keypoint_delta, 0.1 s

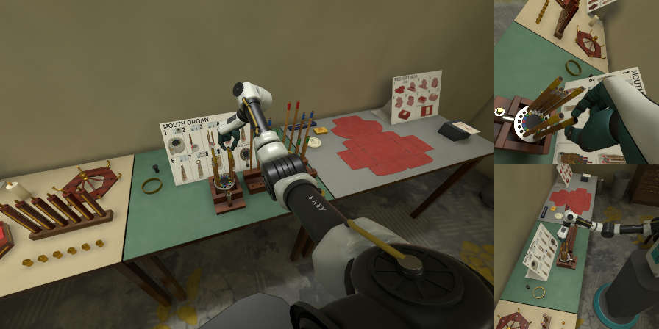R -72 505 614, -3 100 1, -100 -3 -5, 5, tips 16 34 124, 16 63 125, 7 45 63, -10 43 56, -22 42 51. Base. Head -32 44. Camera 762, 0 70 72, 100 0 0

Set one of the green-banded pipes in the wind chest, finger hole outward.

R500500500504500500495500500t500497500i500500500m500500504r500499502l500499501 B500500500
